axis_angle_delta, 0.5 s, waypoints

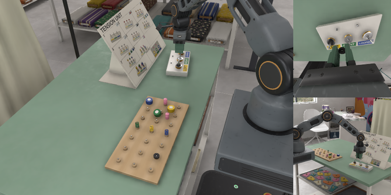R 467 -382 103, 0 1 -100, 21 -98 -1, 19. Base. Camera 153 664 701, 33 -70 -63, -92 -40 -4

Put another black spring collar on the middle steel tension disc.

position: 0.3 -2.2 -1.1; rotation: -0.94 -0.33 -0.07 0.3; gripper: 1.3
base: 0.0 0.0 0.0
